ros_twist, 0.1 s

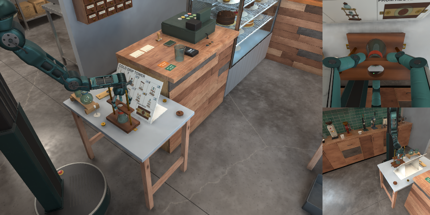R 497 127 159, -3 -2 -100, 4 -100 2, 64, tips 0 -34 150, 29 17 151, -46 27 153. Base. Camera 423 -1113 1181, 20 72 -66, 96 -29 -3

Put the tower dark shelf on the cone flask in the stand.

twist: {linear: {x: -0.003, y: 0.001, z: 0.042}, angular: {x: 0.00, y: 0.00, z: 0.00}}
gripper: {position: 0.066}
thumb: {thumb_x: 0.000, thumb_y: 0.000, thumb_z: 0.000}
index: {index_x: 0.000, index_y: 0.000, index_z: 0.000}
middle: {middle_x: 0.000, middle_y: 0.000, middle_z: 0.000}
cmd_vel: {linear: {x: 0.000, y: 0.000}, angular: {z: 0.00}}
